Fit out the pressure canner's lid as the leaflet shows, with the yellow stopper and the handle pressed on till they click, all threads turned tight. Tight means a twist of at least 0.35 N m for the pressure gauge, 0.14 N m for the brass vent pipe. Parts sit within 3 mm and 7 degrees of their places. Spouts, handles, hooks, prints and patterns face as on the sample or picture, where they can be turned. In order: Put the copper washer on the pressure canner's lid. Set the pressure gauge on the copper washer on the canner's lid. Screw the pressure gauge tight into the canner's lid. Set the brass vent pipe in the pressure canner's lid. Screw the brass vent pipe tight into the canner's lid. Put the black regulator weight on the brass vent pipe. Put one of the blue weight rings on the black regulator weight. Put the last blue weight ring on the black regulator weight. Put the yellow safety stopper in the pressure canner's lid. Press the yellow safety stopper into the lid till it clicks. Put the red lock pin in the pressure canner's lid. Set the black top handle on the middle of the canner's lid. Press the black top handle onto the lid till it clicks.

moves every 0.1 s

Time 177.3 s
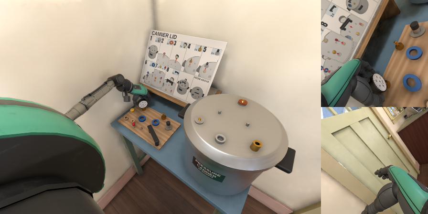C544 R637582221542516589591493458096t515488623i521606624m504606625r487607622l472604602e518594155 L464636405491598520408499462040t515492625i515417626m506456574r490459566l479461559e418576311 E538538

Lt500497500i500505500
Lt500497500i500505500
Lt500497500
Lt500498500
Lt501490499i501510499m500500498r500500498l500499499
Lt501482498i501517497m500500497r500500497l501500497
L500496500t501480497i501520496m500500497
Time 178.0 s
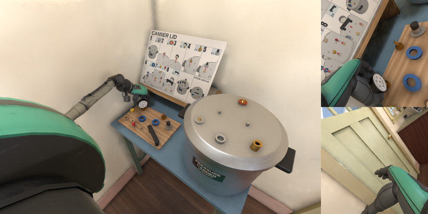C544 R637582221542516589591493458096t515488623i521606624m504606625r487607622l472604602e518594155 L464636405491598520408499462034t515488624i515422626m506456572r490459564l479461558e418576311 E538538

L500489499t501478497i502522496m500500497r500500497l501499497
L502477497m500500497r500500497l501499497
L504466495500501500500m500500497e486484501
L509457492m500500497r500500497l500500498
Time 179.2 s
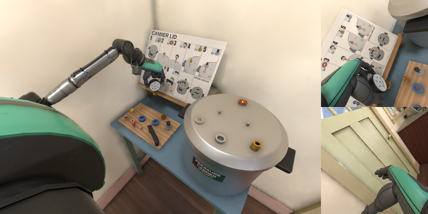C544 R637582221542516589591493458096t515488623i521606624m504606625r487607622l472604602e518594155 L489593388492598520405499467033t515488625i515423626m506456564r490458557l478459551e411562315 E538538

L539467476500503499500
L539468475500503499500
L539469475500503500500
L540470475500503500500
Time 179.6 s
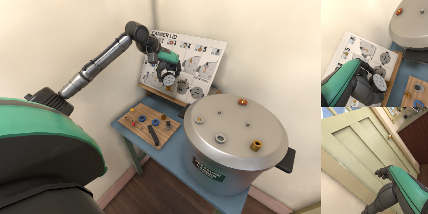C544 R637582221542516589591493458096t515488623i521606624m504606625r487607622l472604602e518594155 L505580377493598521404499471034t515488625i515423626m506455563r489458556l478458551e420563320 E538538

L541471474500503499500
L542473473499503499500
L543474473499503500500
L543476473500503500500
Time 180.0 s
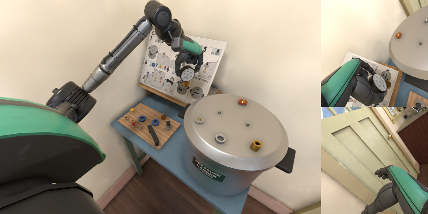C544 R637582221542516589591493458096t515488623i521606624m504606625r487607622l472604602e518594155 L523568366494598520403499475034t515488625i515423626m506455563r489458556l478458551e435563327 E538538

L544477473
L544479473500502499500
L545480472500503499500
L545484472500503500500
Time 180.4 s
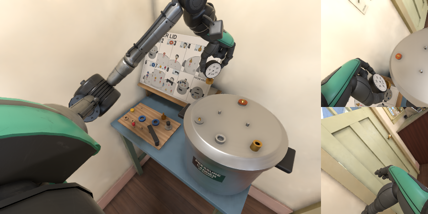C544 R637582221542516589591493458096t515488623i521606624m504606625r487607622l472604602e518594155 L541559355495598521402500479034t515488625i515423626m506455563r489458556l478458551e453561330 E538538

L544488472500502500500
L541494474500502500500
L537501477500502499500
L529510482
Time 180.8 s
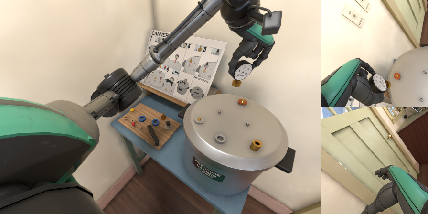C544 R637582221542516589591494458096t515488623i521606624m504606625r487607622l472604602e517594155 L558557344496598521402499482034t515488625i515423626m506455563r489458556l478458551e469558329 E538538

L520518488500501499500
L511521493
L504520497
L501514499
